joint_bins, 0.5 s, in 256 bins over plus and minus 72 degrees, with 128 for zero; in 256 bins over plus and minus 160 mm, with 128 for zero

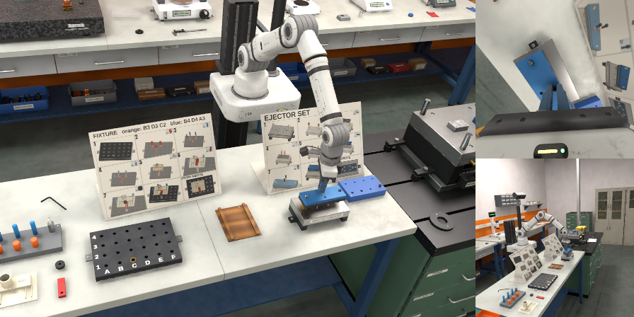R joints -4 46 85 0 48 115, 676 48 120, 0 0 -100, -93 36 0, 8. Torso joints 562. Base. Camera 1645 -670 1150, -72 29 -63, 32 95 8

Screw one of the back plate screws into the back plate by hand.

128 128 128 128 128 126 54 128 128 128 128
